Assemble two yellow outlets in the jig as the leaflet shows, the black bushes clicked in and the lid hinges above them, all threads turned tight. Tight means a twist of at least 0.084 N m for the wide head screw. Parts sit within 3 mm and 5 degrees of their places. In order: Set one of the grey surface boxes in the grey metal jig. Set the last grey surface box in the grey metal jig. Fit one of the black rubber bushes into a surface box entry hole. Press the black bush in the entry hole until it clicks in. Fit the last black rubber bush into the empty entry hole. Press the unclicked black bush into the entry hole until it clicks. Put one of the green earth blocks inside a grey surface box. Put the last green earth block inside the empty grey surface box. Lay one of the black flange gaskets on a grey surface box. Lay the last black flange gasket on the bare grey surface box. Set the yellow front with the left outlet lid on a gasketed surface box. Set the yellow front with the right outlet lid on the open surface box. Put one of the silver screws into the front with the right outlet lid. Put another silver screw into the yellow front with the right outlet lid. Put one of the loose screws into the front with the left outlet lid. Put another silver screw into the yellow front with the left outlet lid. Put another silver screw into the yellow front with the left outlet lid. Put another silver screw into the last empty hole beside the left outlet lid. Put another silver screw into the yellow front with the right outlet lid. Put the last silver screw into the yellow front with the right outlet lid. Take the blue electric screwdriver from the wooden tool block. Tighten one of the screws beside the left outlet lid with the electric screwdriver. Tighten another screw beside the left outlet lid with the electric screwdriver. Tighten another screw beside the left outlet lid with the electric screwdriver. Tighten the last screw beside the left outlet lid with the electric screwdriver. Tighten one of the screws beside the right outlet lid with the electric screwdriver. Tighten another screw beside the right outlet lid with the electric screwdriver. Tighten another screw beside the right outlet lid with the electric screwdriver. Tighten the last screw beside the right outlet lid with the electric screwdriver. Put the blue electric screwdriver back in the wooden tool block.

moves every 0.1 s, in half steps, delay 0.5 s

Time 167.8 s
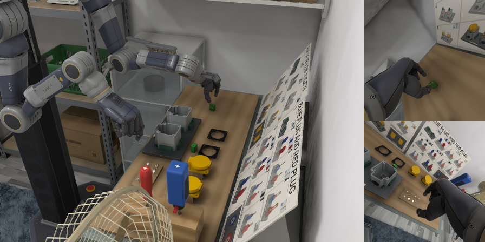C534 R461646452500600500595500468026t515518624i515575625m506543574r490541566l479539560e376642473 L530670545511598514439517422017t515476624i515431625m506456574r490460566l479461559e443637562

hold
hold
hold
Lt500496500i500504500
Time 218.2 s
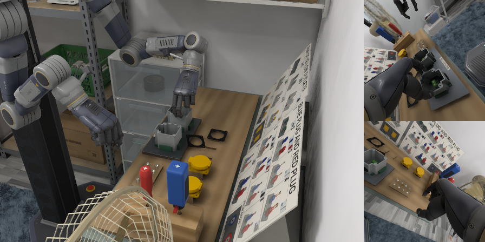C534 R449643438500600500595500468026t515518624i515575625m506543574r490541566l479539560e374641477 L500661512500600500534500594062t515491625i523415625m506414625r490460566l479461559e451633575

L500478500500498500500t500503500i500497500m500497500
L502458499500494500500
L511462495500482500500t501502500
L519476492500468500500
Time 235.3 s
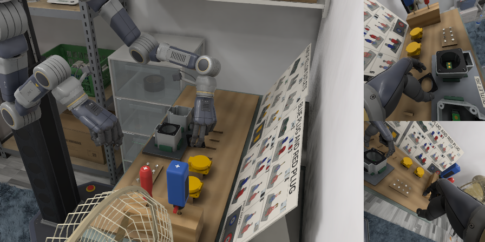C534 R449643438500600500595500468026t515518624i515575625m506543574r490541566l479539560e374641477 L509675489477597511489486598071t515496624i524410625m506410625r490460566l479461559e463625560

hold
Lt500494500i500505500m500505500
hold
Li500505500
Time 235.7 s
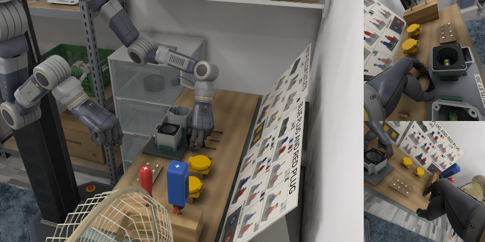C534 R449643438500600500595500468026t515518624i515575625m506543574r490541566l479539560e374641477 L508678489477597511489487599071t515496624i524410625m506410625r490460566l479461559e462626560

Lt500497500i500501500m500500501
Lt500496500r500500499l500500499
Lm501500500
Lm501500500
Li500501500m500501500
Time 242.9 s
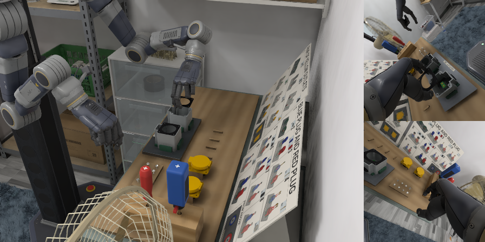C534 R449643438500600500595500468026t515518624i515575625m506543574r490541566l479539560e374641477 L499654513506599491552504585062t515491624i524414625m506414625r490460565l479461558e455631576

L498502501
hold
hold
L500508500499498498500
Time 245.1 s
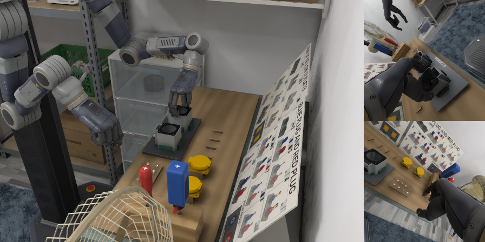C534 R449643438500600500595500468026t515518624i515575625m506543574r490541566l479539560e374641477 L499662513507599491553504585068t515494624i524410625m506412625r490460565l479461558e451634576

hold
hold
hold
hold
hold
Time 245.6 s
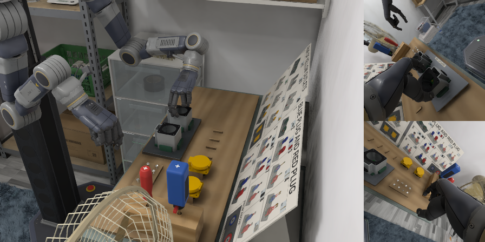C534 R449643438500600500595500468026t515518624i515575625m506543574r490541566l479539560e374641477 L499662513507599491553504585068t515495624i524411625m506412625r490460566l479461559e451634576

L498500501506488505500
L498500499509476510500
L497500497509474510500
L498498499509476508500
L498498499506484505500
L498500501502492501500
L500502500
hold
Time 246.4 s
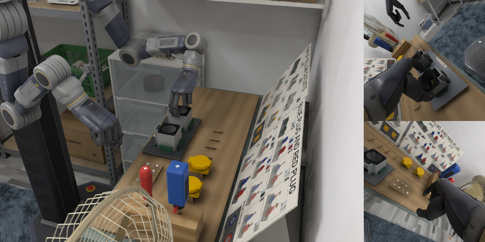C534 R449643438500600500595500468026t515518624i515575625m506543574r490541566l479539560e374641477 L499661513503600496542502590068t515495624i524411625m506412625r490460566l479461559e450634576

L498502501500500500500
hold
L498500501
hold
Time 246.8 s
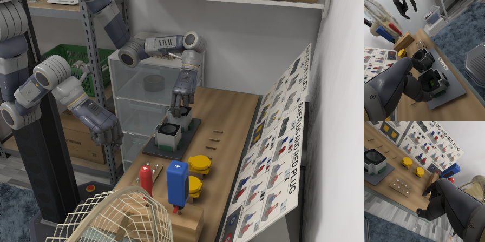C534 R449643438500600500595500468026t515518624i515575625m506543574r490541566l479539560e374641477 L499661513500600500533500594068t515495624i524411625m506412625r490460566l479461559e450634575

Lt500495500i500505500m500504500
Lt500497500i500502500m500501500
Lt500497500m500501500r500500499l500500499
Lt500498500i500501500m500501500r499500500l500500501
Li500502500l500500499
Li500503500m500503500r500500501l500500501
Lt500498500i500501500m500501500r500499500l501500500
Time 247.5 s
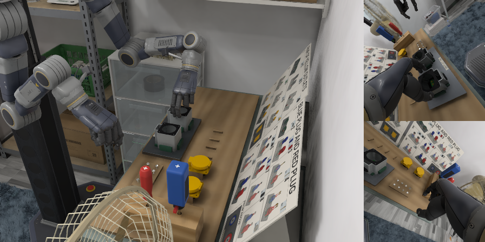C534 R449643438500600500595500468026t515518624i515575625m506543574r490541566l479539560e374641477 L499661513500600500533500595063t515492624i524414625m506414625r490460566l479461559e450634575

Lt500499500i500501500m500502500l500500501
L498502501m500501500
Lt500504500i500497500m500497500
Lt500505500r500501500
hold
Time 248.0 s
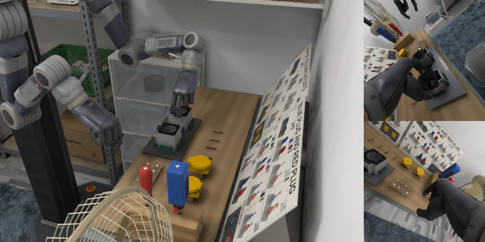C534 R449643438500600500595500468026t515518624i515575625m506543574r490541566l479539560e374641477 L499661513500600500533500595059t515490624i524416625m506416625r490459566l479461560e450634575

Lt500501500
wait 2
L498480501t500501500i500498500m500498500
L500462492500498500500
L509470460500488500500
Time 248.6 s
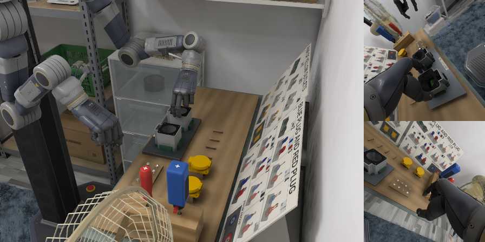C534 R449643438500600500595500468026t515518624i515575625m506543574r490541566l479539560e374641477 L499661513500600500533500595066t515494624i524413625m506413625r490460566l478461560e450634575

L518490428500478500500
L521500410500474500500
L521502406500472500500
L521502404500472500500
L521502404499472498500
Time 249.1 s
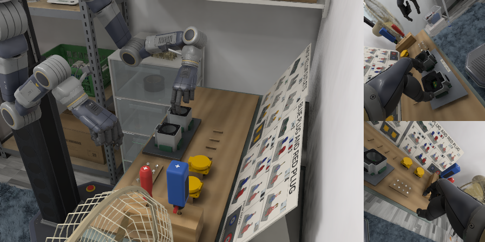C534 R449643438500600500595500468026t515518624i515575625m506543574r490541566l479539560e374641477 L500655509500600500529500596069t515495624i524411625m506411625r490460566l478461560e453633574

L521502406499470498500
L521502406498470499500
L521502404498472499500
L521504406499472498500
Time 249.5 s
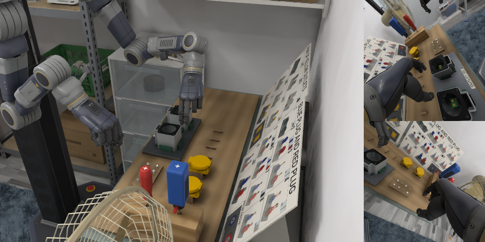C534 R449643438500600500595500468026t515518624i515575625m506543574r490541566l479539560e374641477 L505655489499600501509499600069t515495624i524411625m506411625r490460566l478461560e459629565

L520510416499474498500
L517516432499478498500
L509524462
L503528489498496499500
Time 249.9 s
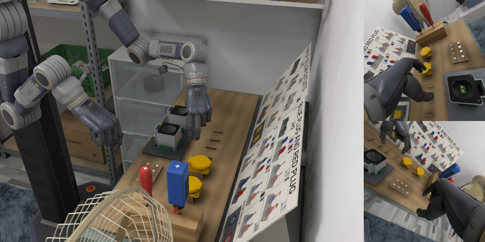C534 R449643438500600500595500468026t515518624i515575625m506543574r490541566l479539560e374641477 L509655467499600500487500599069t515495624i524411625m506411625r490460566l478461560e464623553

L501524502
L499514502
hold
hold
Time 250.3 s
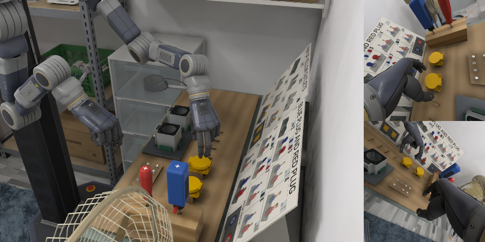C534 R449643437500600500595500468026t515518624i515575625m506543574r490541566l479539560e374641477 L513659452499600501472499596069t515495624i524411625m506411625r490460566l478461560e465616542

hold
L502514499
L503526497
L501528498
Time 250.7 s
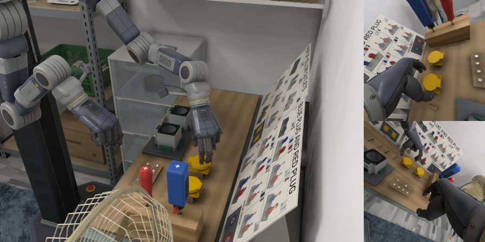C534 R449643438500600500595500468026t515518624i515575625m506543574r490541566l479539560e374641477 L513662452500600500472500596069t515495624i524411625m506411625r490460566l478461560e465617542

L500528500
L499528502
L499524502
L499514502
hold
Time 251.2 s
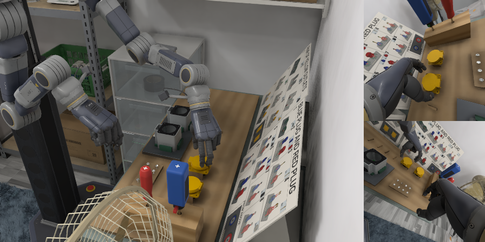C534 R449643438500600500595500468026t515518624i515575625m506543574r490541566l479539560e374641477 L514665451500600500472500596069t515495624i524411625m506411625r490460566l478461560e464616541

hold
hold
Lt500490500i500509500m500508500
Lt500488500i500512500m500512500
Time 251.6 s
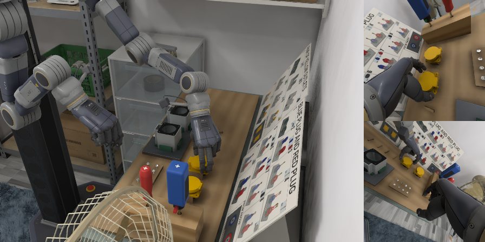C534 R449643438500600500595500468026t515518624i515575625m506543574r490541566l479539560e374641477 L514671451500600500472500596069t515495624i524411625m506411625r490460566l478461560e464617540

Lt500498500i500502500m500504500
Lt500496500i499501500m500501500r500499499l501500499
Lt500491500i499503500m500501500r500500497l501500497
Lm500503500
Lt501491499i500505500m500504499r500500497l501500497
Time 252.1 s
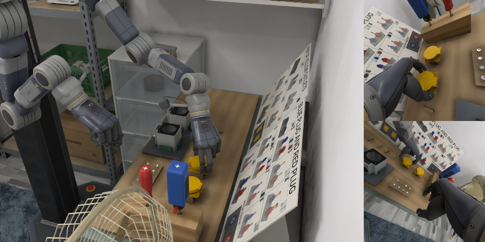C534 R449643438500600500595500468026t515518624i515575625m506543574r490541566l479539560e374641477 L514671451500600500472500596055t515488624i524418625m506418625r490460566l478461560e464617540

Li500506500m500505499r500500497l501499497
hold
Lr500500497l500500498
Lt500491499l500500498
Lr500499497l500500498
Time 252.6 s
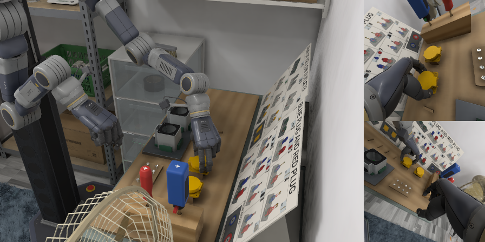C534 R449643438500600500595500468026t515518624i515575625m506543574r490541566l479539560e374641477 L514671451500600500472500596053t515486625i524418625m506418625r490460563l479461557e464617540

L498490501
L498470501l500499498
L501452502e514488506
L501446502r500499499e517486507
L493438511502500499500
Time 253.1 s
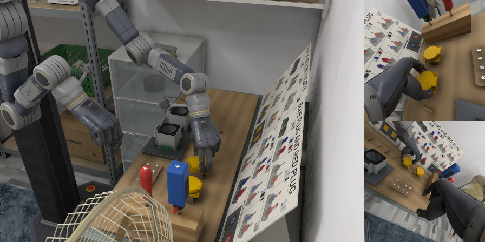C534 R449643438500600500595500468026t515518624i515575625m506543574r490541566l479539560e374641477 L514671451500600500472500596052t515486624i524419626m506419625r490460558l479460553e464617540

L482428524
L473424535t501491499r499499499l500499499
L465426544
L458440555
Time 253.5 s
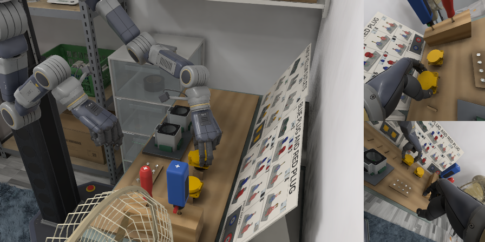C534 R449643438500600500595500468026t515518624i515575625m506543574r490541566l479539560e374641477 L514662451500600500472500596052t515486624i524419626m506419625r490459557l478459551e466616541

L450462568
L444484576
L440500577
L443516574
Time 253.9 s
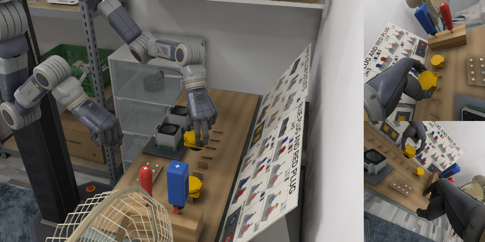C534 R449643438500600500595500468026t515518624i515575625m506543574r490541566l479539560e374641477 L508643460501600500472500596052t515486624i524419626m506419625r490458556l478458551e466618547

L448532568
L461540552
L479540525
L492532509
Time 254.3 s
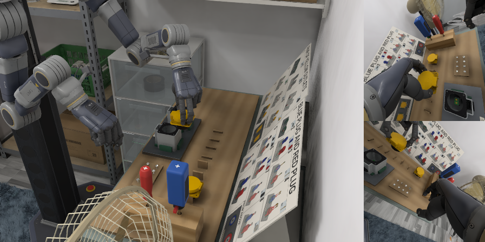C534 R449643438500600500595500468026t515518624i515575625m506543574r490541566l479539560e374641477 L497640474501600500472500596052t515486624i524419626m506419625r490458556l478458551e459628558

L499520502
L498510501
hold
hold
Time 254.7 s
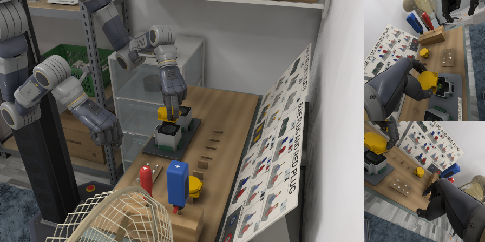C534 R449643438500600500595500468026t515518624i515575625m506543574r490541566l479539560e374641477 L489647484500600500472500596052t515486624i524419626m506419625r490458556l478458551e447635566

hold
L497502503
L495504504498500501500
L497504503
